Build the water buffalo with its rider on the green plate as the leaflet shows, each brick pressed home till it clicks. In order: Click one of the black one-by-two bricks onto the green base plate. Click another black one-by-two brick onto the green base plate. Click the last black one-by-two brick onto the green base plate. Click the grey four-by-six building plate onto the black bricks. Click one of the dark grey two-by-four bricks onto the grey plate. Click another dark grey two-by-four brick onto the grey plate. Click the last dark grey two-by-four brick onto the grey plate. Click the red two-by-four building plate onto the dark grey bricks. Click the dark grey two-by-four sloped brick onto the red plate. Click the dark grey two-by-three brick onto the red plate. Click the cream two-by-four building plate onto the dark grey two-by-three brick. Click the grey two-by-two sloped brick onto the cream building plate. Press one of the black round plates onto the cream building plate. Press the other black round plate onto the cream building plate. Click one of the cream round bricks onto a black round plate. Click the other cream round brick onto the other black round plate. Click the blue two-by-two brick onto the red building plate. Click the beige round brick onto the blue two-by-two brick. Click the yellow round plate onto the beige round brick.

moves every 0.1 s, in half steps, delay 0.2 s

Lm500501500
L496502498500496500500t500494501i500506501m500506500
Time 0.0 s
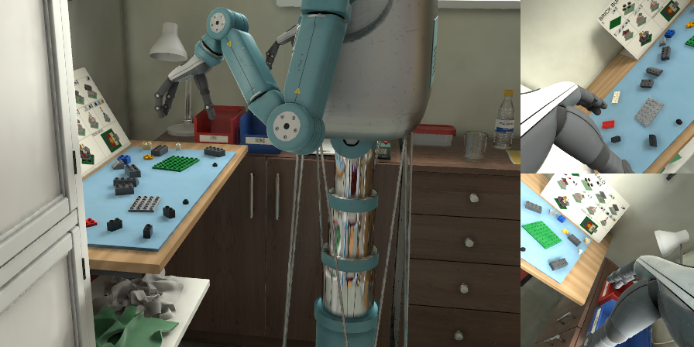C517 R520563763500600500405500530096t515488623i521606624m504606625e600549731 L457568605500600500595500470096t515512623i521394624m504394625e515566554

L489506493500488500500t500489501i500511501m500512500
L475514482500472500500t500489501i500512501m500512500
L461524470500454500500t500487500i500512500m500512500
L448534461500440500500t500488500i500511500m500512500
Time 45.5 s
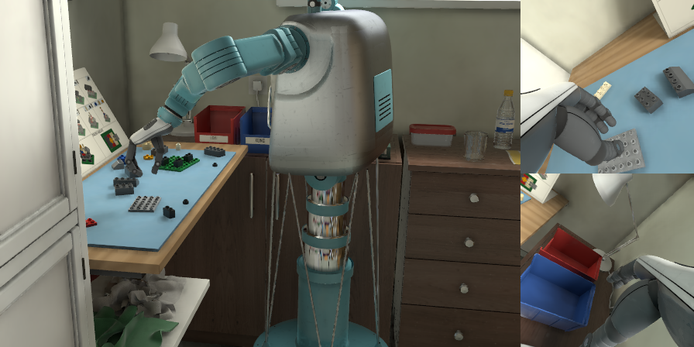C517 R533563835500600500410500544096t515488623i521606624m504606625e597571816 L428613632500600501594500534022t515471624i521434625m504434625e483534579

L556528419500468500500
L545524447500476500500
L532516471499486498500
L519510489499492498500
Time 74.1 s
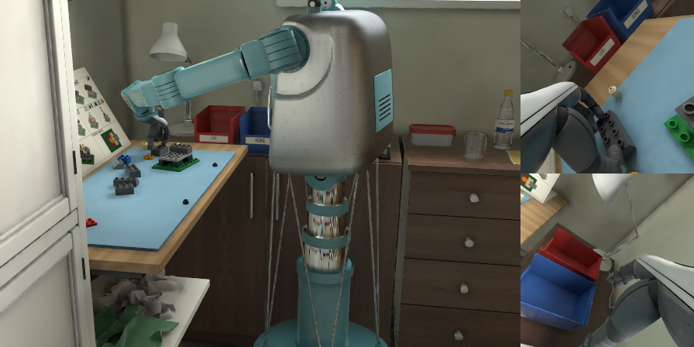C517 R533563835500600500410500544096t515488623i521606624m504606625e597572817 L417628751500600500468500405029t516484607i516422608m506456571e441565669

L506450482498478501500m500500497
L517440466500456500500e469452411
L523446453502442499500m500500497
L529460447501436497500e487460410
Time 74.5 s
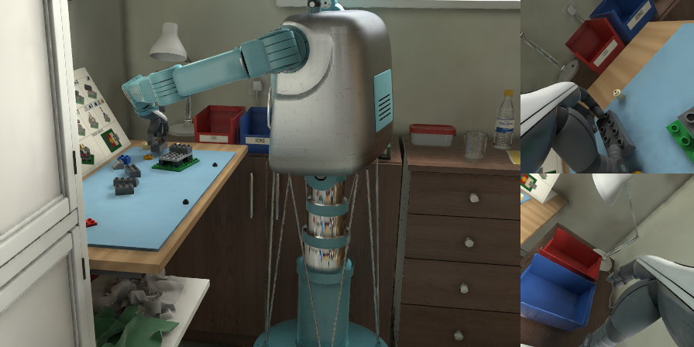C517 R533563836500600500410500544096t515488623i521606624m504606625e597572817 L418621749499600499479499402029t516483607i516421608m506456568e437559659

L531472448501432497500e499486421
L533478447502428499500i501508498m500500497e505502436
L530486446500426500500
L529490447500426500500
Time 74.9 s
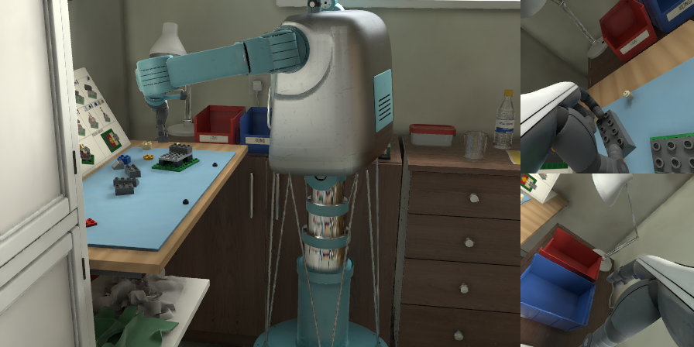C517 R533563835500600500410500544096t515488623i521606624m504606625e597572817 L424613738500600499525499403029t516483607i516421608m506456565e436554641

L529494447500426500500m500499499
L529500447500428500500
L525508449500432500500
L522516456500440500500e504522507
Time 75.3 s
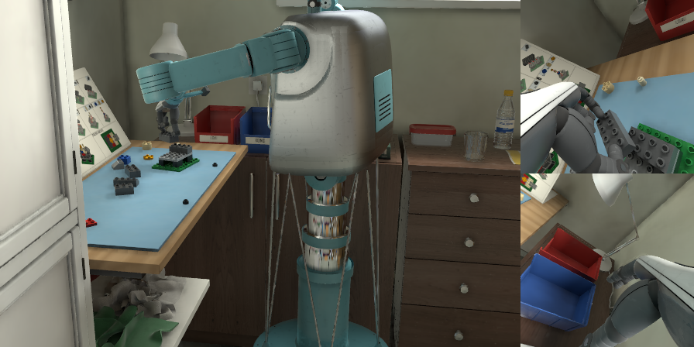C517 R533563835500600500410500544096t515488623i521606624m504606625e597572817 L430611726500600500571500429029t516483607i516421608m506456563e438558636

L517526473499462498500
L508532490
L502526499
L500516500498500501500
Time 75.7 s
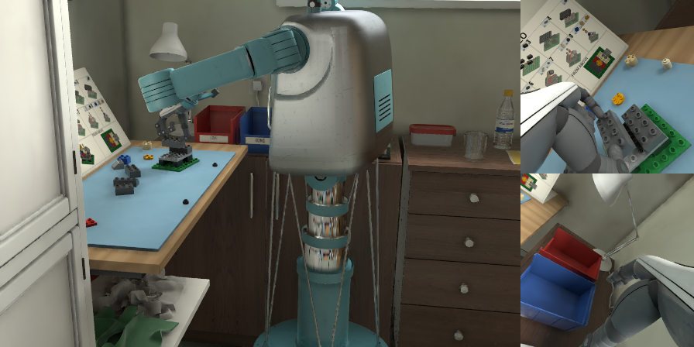C517 R533563835500600500410500544096t515488623i521606624m504606625e597572817 L434615719500600501591500458029t516483607i516421608m506455563e439562636

hold
L500502500
hold
hold
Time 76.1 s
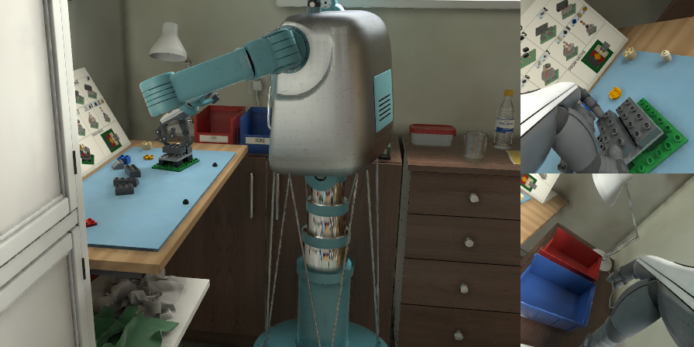C517 R533563835500600500410500544096t515488623i521606624m504606625e597572817 L434618718500600500591500458029t516483607i516421608m506455563e439563637

L502502503
L506504506
L506506506
hold
L500506500
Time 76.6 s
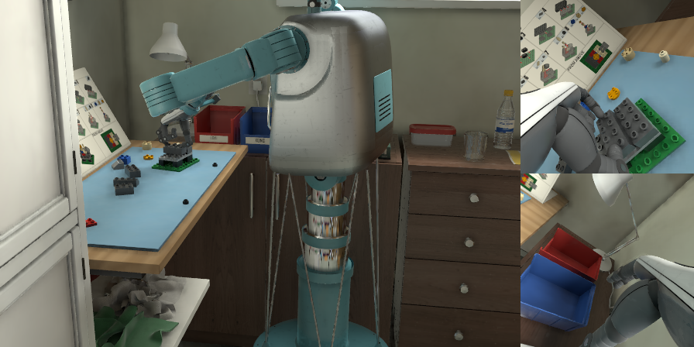C517 R533563835500600500410500544096t515488623i521606624m504606625e597572817 L435619719500600500591500458029t516483607i516421608m506455563e439564638

L500508500
L502512499
L503518498
L504526495
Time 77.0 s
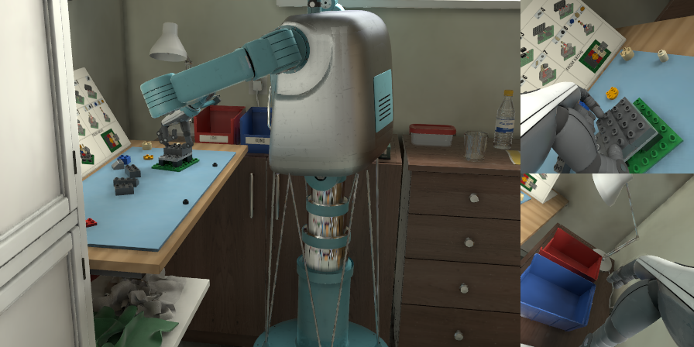C517 R533563835500600500410500544096t515488623i521606624m504606625e597572817 L435619719499600500591500458029t516483607i516421608m506455563e439565638

L505532492
L506538491
L506540491
L506540491
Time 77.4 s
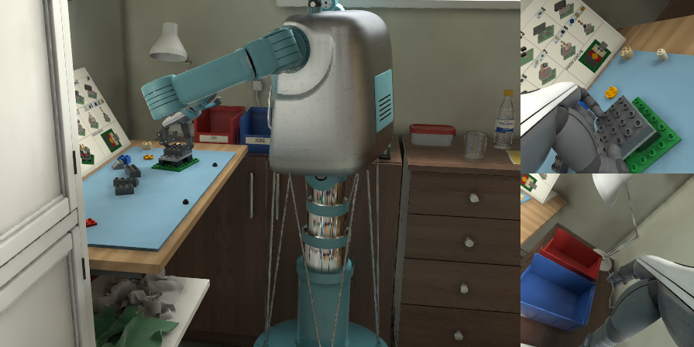C517 R533563835500600500410500544096t515488623i521606624m504606625e597572817 L435621719499600501591502458029t516481606i516419607m506455563e440566637

hold
hold
L501524495
L499512498t501497500i501508500
L497508499t500499500i500503500
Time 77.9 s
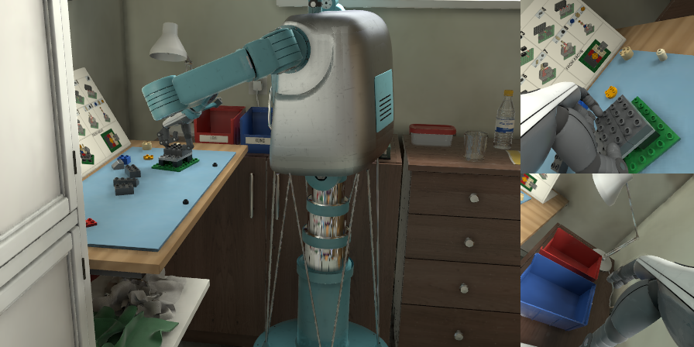C517 R533563835500600500410500544096t515488623i521606624m504606625e597572817 L435621719499600501591502458029t516481606i516419607m506455563e440566637

L500506500t500500499i500499501e498494501
L498498501t499500500i499497503
L498490501t499502501i499497505
L498484501t499503502i499496505
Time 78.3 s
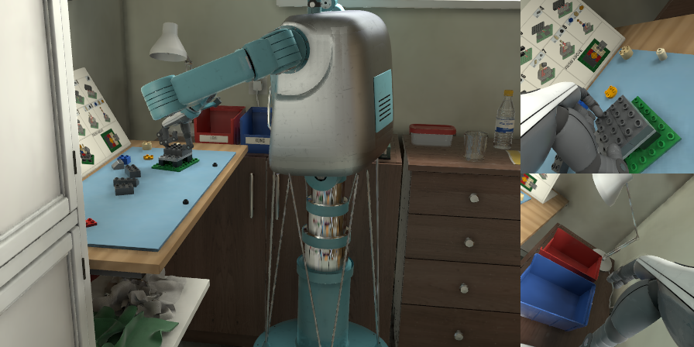C517 R533563835500600500410500544096t515488623i521606624m504606625e597571817 L435621719500600500591500458029t516482606i516419607m506455563e439565638

L500482500t499504503i499496505
Li500498501
Li501500499
Lt500501501
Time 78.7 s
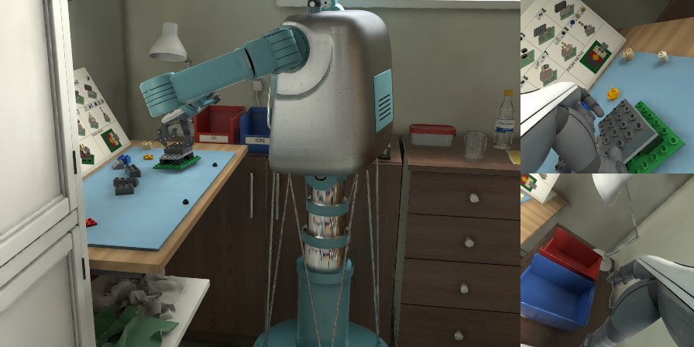C517 R533563835500600500410500544096t515488623i521606624m504606625e597571817 L435618719500600500591500458035t515485609i514415613m506455563e439563638

Li500501499
hold
L500504500t500500499
L500510500
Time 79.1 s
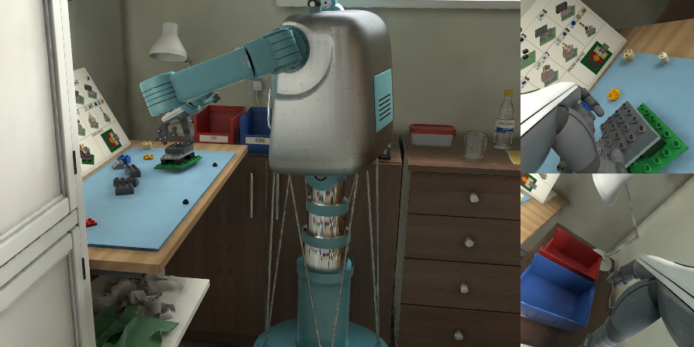C517 R533563835500600500410500544096t515488623i521606624m504606625e597571817 L435617719500600500591500458035t515486610i515415611m506455563e439563638

L500512500
L500512500t500502503i500498504m500500501
L500508500t499507510i500497508m500501505
Lt500507510m500501506
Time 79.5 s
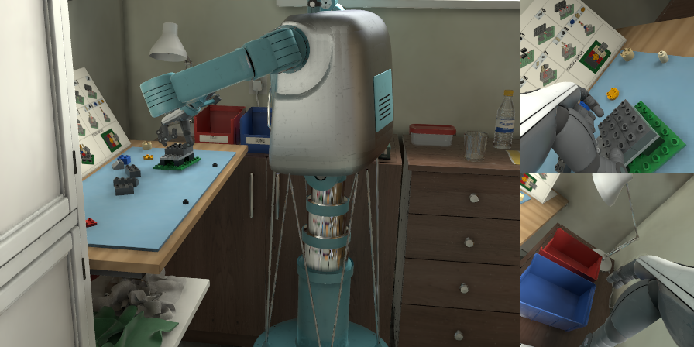C517 R533563835500600500410500544096t515488623i521606624m504606625e597571817 L435619719500600500591500458035t515486609i515416611m506455563e439564638

Lt500507508m500500506
Lm500500506
Lt499507503i500501501m500500505
L503518493t500508502m500500504
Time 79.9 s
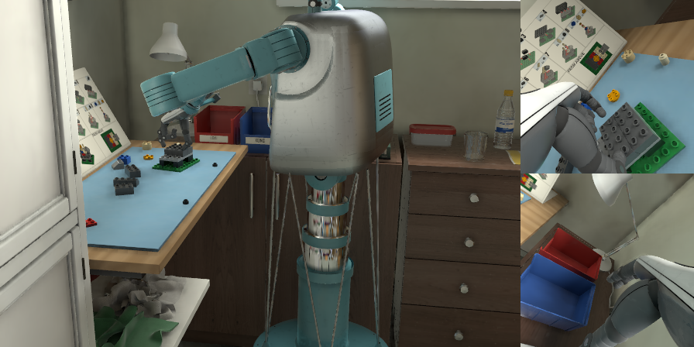C517 R533563835500600500410500544096t515488623i521606624m504606625e597571816 L434618720500600500591500458037t513487617i515412619m506456569e439564638

L503510493t500510501m500500502
L503500493t501511501
L502488496t501511500
L500476500t502503500
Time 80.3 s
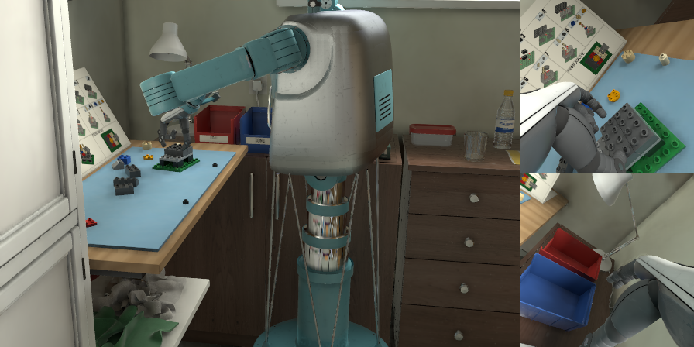C517 R533564836500600500410500544096t515488623i521606624m504606625e597572816 L435617720501600499591499458039t513489619i515413620m506456574e439563638

L500480500501502502500t501498500
hold
hold
Lt500499500
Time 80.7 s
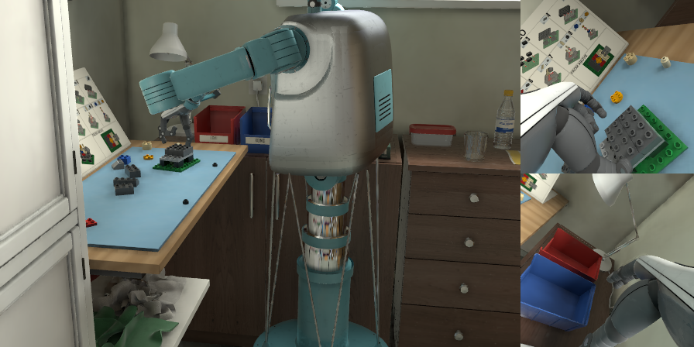C517 R533563835500600500410500544096t515488623i521606624m504606625e597571817 L435614719500600500591500458045t515495619i515413620m506456574e439562637

Lt500497497i500503496
L490502492500506500500t500494492i500505492
L477504481502516499500
L455506462502530499500t500496493i500503494e510472428
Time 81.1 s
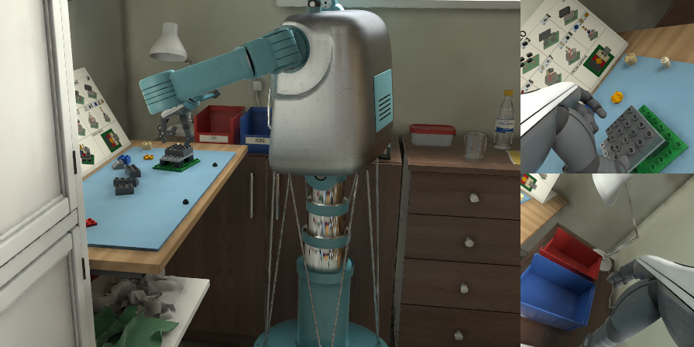C517 R533563836500600500410500544096t515488623i521606624m504606625e597571817 L434614719500600500590500456039t515490616i515417616m506456574e439562636

L438512444499546498500t500498500i500503499e517462410
L421516431499558498500t500499498i500501498e526458404
L415520426502562499500e529462417
L417524429502558499500
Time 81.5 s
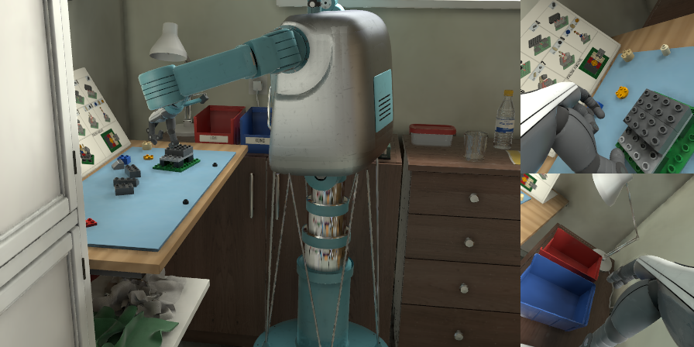C517 R533563835500600500410500544096t515488623i521606624m504606625e597572817 L422617708501600499572498431033t515486611i515420611m506456574e442555619

L426528437502550499500
L448526457503536501500e504486491
L468524475502522503500e500494500
L487518489
